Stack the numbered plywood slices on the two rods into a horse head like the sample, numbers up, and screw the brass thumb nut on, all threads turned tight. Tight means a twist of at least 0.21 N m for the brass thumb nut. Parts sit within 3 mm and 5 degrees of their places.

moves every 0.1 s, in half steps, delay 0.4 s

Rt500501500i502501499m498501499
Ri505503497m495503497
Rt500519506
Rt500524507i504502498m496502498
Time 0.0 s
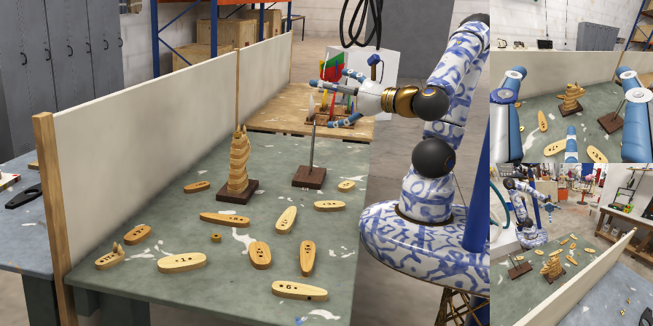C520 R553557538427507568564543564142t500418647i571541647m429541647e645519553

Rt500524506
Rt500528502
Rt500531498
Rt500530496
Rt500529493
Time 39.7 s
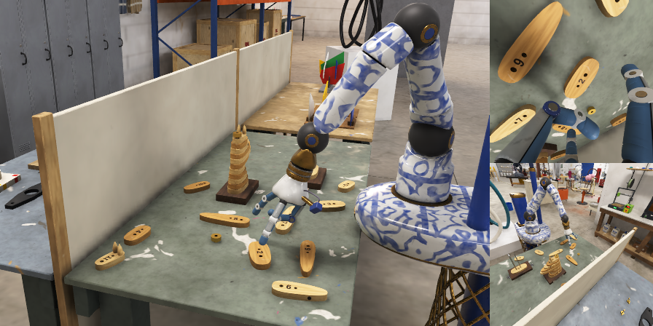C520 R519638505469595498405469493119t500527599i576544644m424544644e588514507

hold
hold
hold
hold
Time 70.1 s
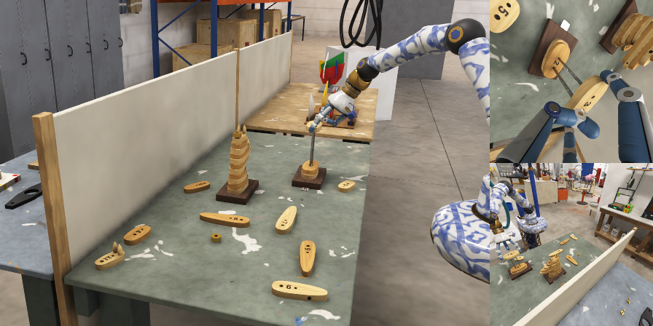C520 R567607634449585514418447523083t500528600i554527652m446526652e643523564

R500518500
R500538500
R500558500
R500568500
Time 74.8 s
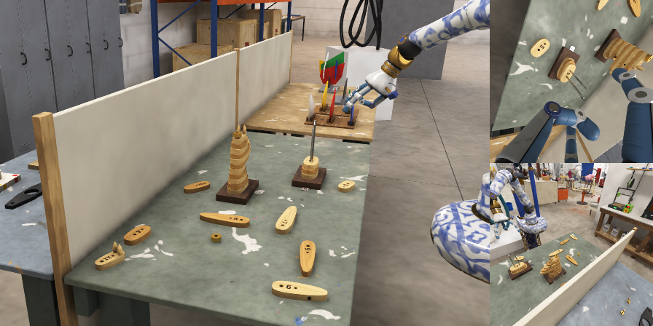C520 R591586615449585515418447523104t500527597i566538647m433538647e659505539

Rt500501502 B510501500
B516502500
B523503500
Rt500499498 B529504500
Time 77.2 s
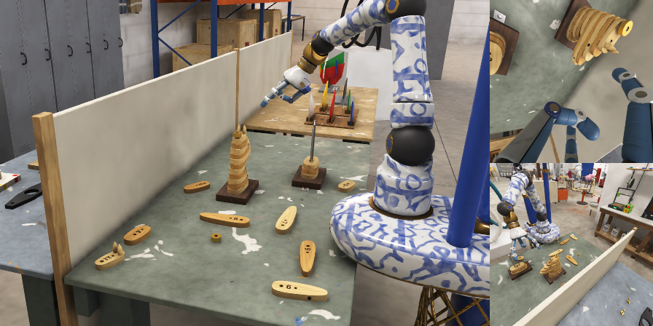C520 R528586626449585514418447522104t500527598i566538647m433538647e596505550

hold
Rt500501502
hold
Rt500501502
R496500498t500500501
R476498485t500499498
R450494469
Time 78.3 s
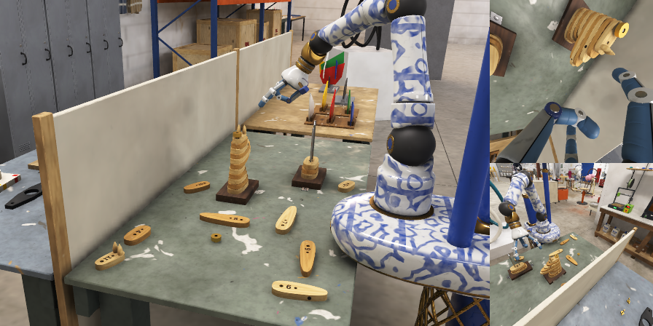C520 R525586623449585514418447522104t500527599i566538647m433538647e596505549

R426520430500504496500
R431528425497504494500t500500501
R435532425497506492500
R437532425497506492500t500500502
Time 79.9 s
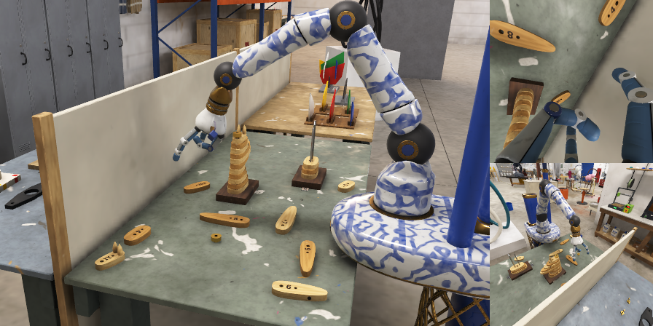C520 R466610561469594514415466539104t500527597i566538647m433538647e558513539

R442546428t500500502
R440546430t500501502
R438550434t500501502e447564472
R441552442e451568475
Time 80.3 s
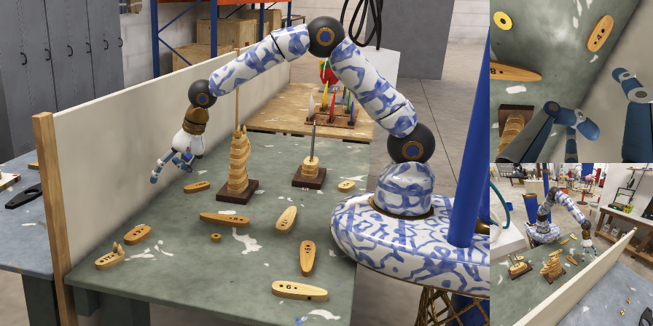C520 R455619546473595514415469542104t500527598i566538647m433538647e544522532

R457548461t500499498
R477540478
R491524491t500499498
R496512496t500499499
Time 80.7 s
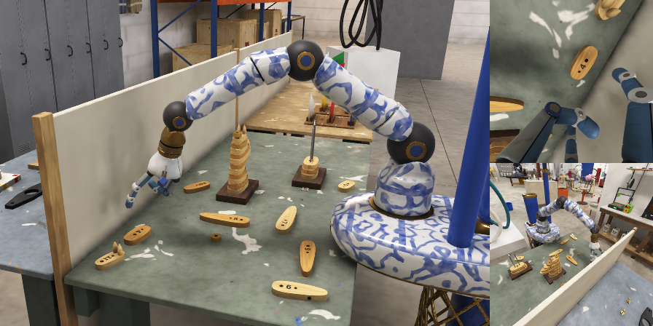C520 R441630530473595514415470542104t500528600i566538647m433538647e532535525

R498506498t500500499
hold
hold
Rt500500501
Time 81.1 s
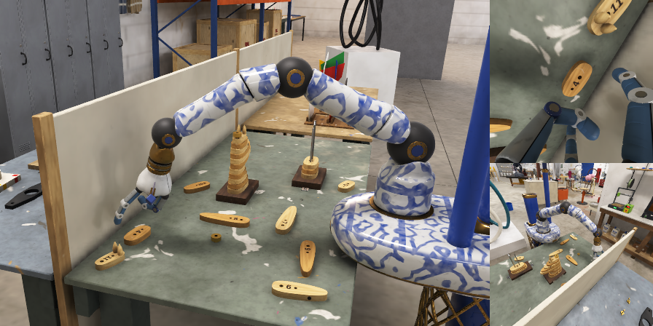C520 R435639524472595514415469542104t500527598i566538647m433538647e526545522

hold
Rt500501502
hold
Rt500501502
hold
Rt500499498
R500502500
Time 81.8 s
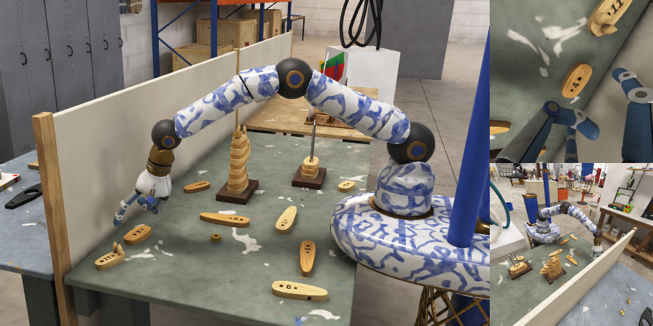C520 R435639524472595514415469542104t500527599i566538647m433538647e526545521

R500514496
R501528490502500500500
R501542490502500502500
R501550492502500502500
R501546494
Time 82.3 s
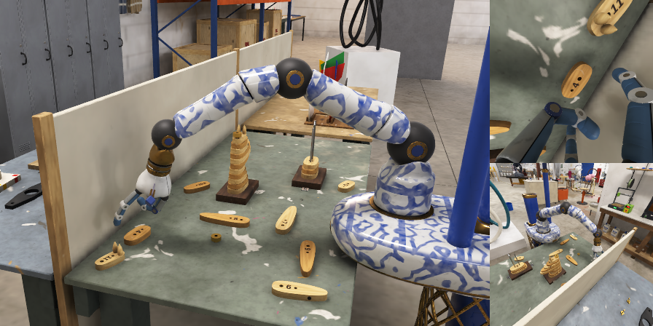C520 R435639524472595514415469542104t500527598i566538647m433538647e526546521

R500532498t500500501
R500518500
R500508500
Rt500501502
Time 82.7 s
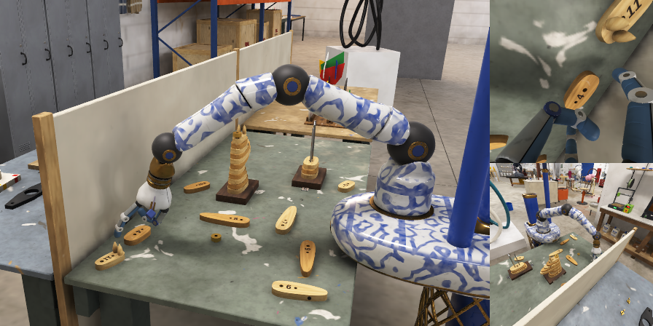C520 R435648522472595515415468542104t500527597i566538647m433538647e524550519

hold
R500500500
Rt500499498
Rt500499497
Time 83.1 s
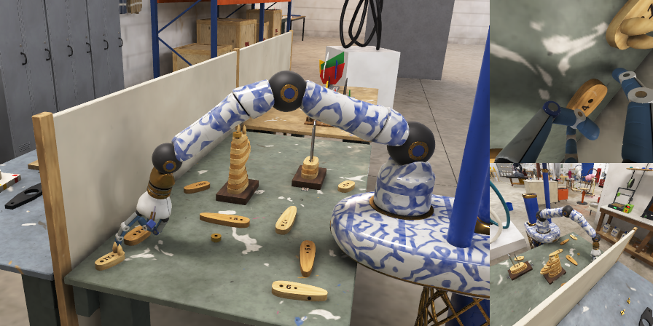C520 R435653521472595515415468542104t500527598i566538647m433538647e523553518

hold
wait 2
Ri491495501m508496501
Rt500500501i484491504m517491504
Ri484491503m517491503
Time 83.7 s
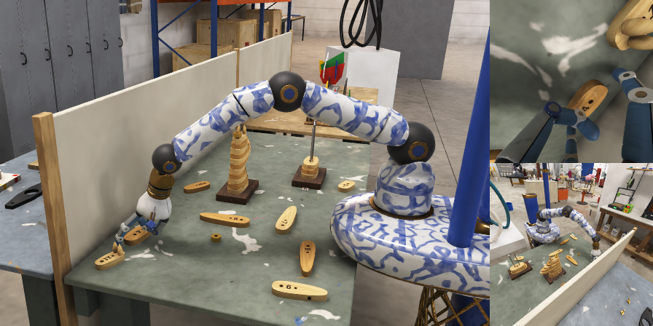C520 R435653521472595515415468542104t500527597i566538647m433538647e522553518

Ri484491502m516491502
Rt500501502i484490501m516490501
Ri484490500m516491500
Ri483491500m517492500
Rt500501502i483494500
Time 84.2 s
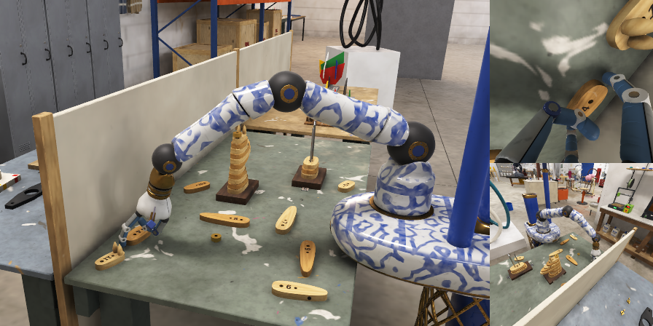C520 R435653521472595515415468542082t500527598i552530650m448530650e522553518

Rm516496499
Rt500500502
hold
Rt500500501
R504500502
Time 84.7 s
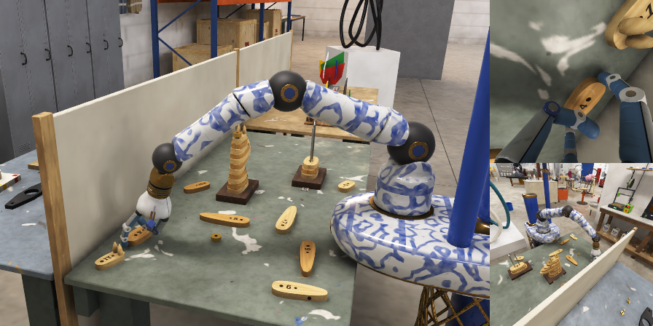C520 R435653521471595515415467542076t500528601i550525650m451524650e523553518

R517480508
R534460516
R559450528
R578454535
R587462539500510500500
R587468539502522498500
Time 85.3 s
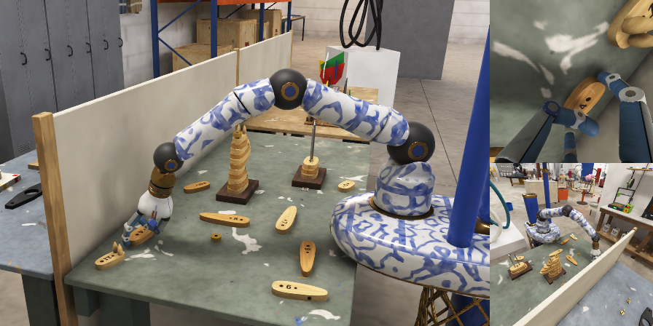C520 R435652522471595515415468542076t500528602i550525650m452524650e524550519

R587472537502532498500
R585474537500538498500
R581472537500542498500
R577472538500546498500
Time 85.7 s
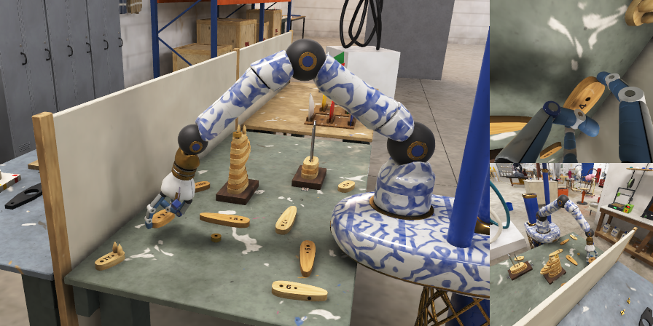C520 R449643528471594515416467542076t500529602i550524650m451524650e534533522

R575470540500550498500
R573468542502552498500
R569468543502554498500
R567466545500558498500e533478504
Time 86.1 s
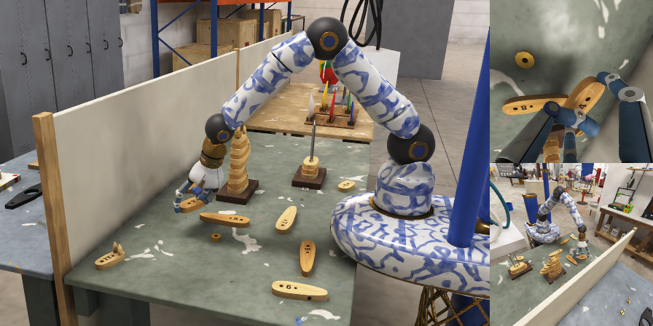C520 R470636537476594522431467565076t500528602i550524650m451524650e545521519

R564464547500560498500
R562464549502560498500
R560464550502562498500
R558462554500564498500
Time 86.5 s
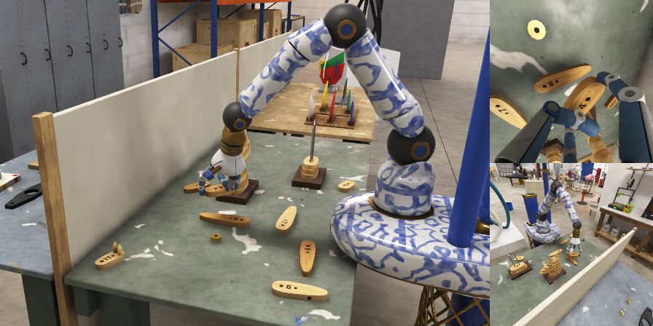C520 R486629547487595529460468586076t500529602i550524650m451524650e553514516

R557462558500564498500
R557462560502564498500
R556462564502562498500
R556462568500562500500
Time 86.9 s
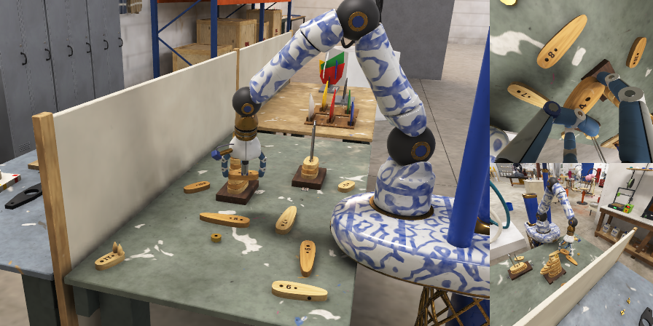C520 R501621557501595532502468595076t500528602i550524650m451524650e560510518

R554464572500562500500
R553464575502562498500
R553464579502560498500
R551466581500558500500
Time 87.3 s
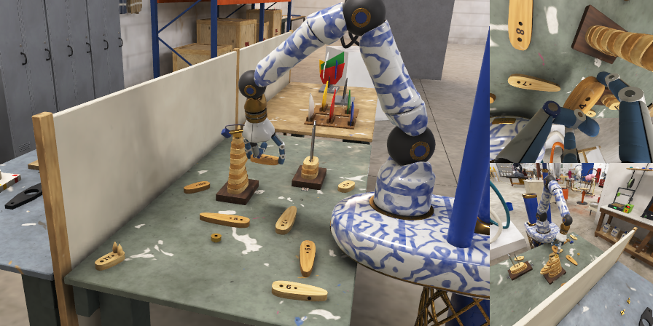C520 R514613570516595527546468583076t500529602i550524650m451524650e564508522

R552468585500556500500
R550468587502554498500
R548468591502552500500
R549470593502548500500
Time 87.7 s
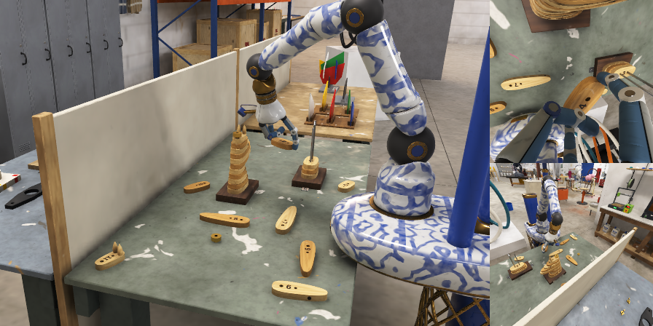C520 R525606584526595519576468557076t500528602i550524650m451524650e564508527

R549472595500546500500
R547474597500544500500
R547480597502538500500
R546490591502532500500
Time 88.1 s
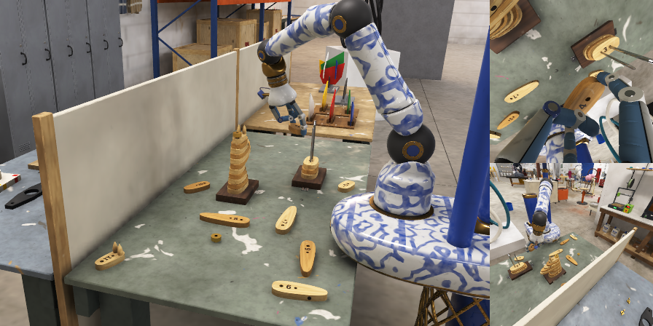C520 R538598605531595505594469516076t500529602i550524650m451524650e559512537

R538506566500522500500
R523516542500514500500
R512514521502508500500
R505508509
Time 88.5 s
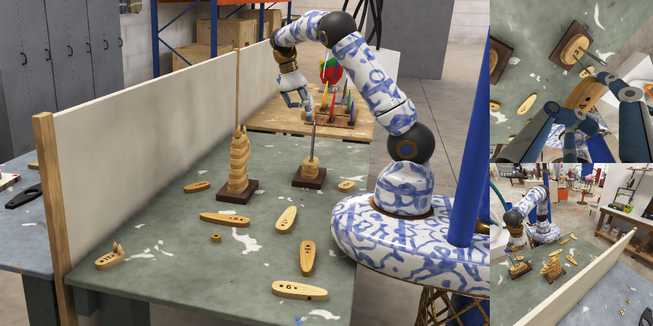C520 R549592627531595494594469484076t500528602i550524650m451524650e555521554

R502504504
hold
hold
hold
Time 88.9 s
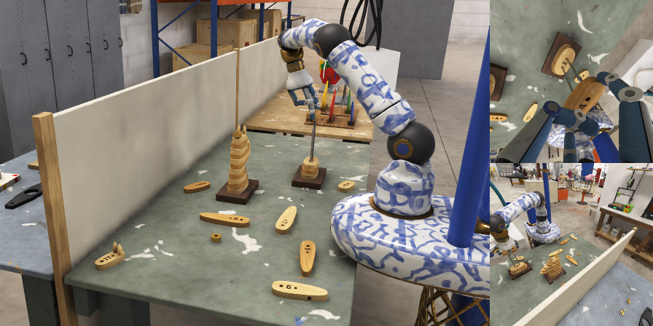C520 R554594637530595490591469472076t500529602i550524650m451524650e556528564

hold
hold
hold
hold
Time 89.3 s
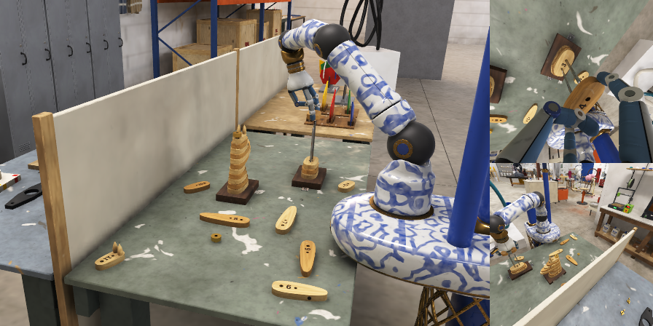C520 R555595638530595491591469472076t500528602i550524650m451524650e555528565

R502502500500500498500
R504506500499500494500
R504508502501500490500
R502508502
R500510500
R502510500
R500510500
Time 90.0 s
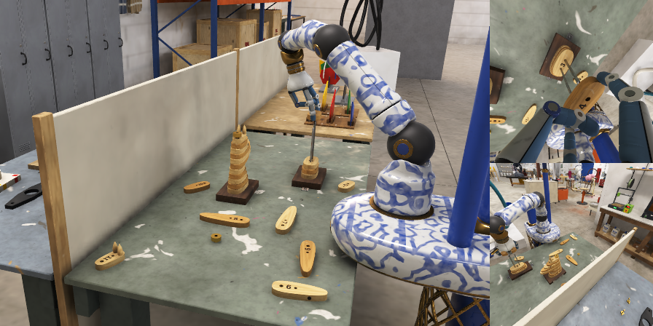C520 R555595638531595490590468472076t500528602i550524650m451524650e555529565

R500508500
R500506500
R500506500
R500506500
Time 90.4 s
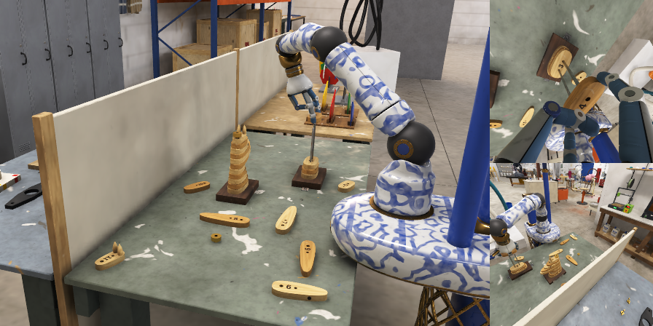C520 R556598638535593491589464472076t500529602i550524650m451524650e554530565

R500508500
R500508500
R500510500
R500510500
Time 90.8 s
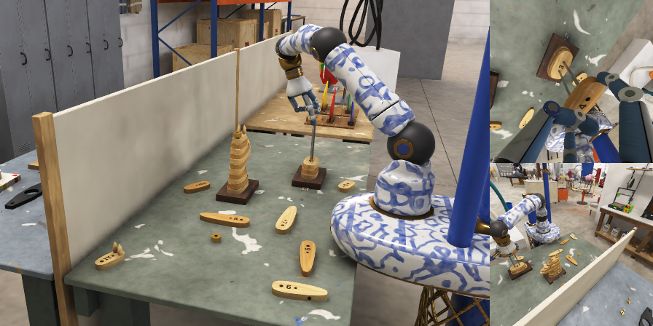C520 R556599638535593491589464472076t500528602i550524650m451524650e553530565

R500508500
R500506500
R500504500
R498502500
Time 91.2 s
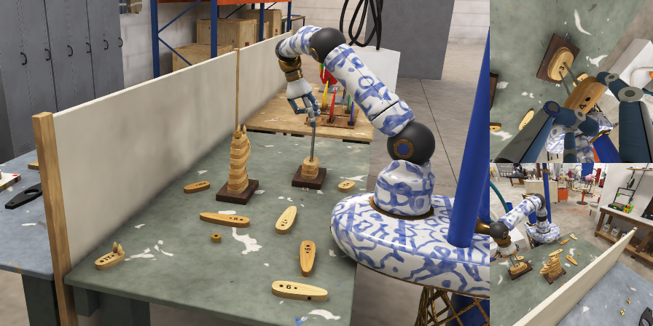C520 R556602638535593491589464472076t500529602i550524650m451524650e553531565

hold
R500502498
R502502498
R500500500
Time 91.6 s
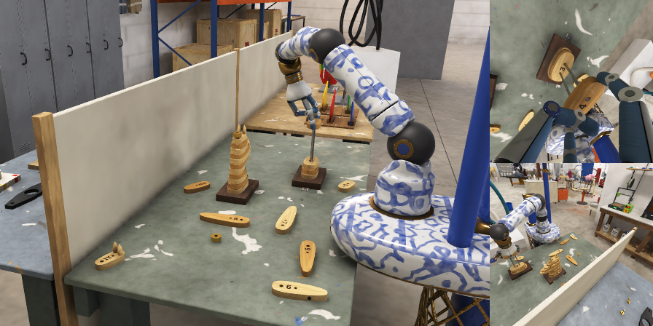C520 R556603638535593491589464472076t500528602i550524650m451524650e553531565

hold
hold
hold
hold
